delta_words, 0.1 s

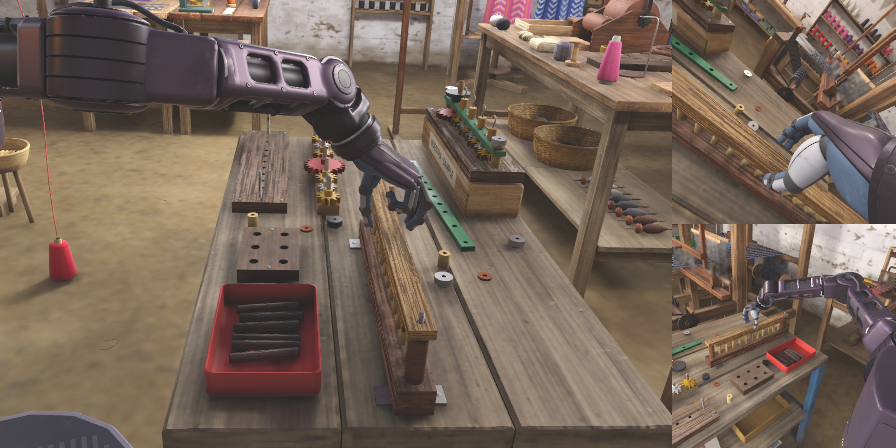R 89 351 752, 0 100 3, 100 0 5, 42, tips 13 12 105, 20 67 106, 6 66 105, -8 34 55, -18 33 50. Base. Camera 482, 2 43 90, 100 -5 0

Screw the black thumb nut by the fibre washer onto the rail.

R left 25 up 8 away 40 tipnear 1 ccw 1 open 1t500500500i500501500m500500500r500500500l500500499 B500500500
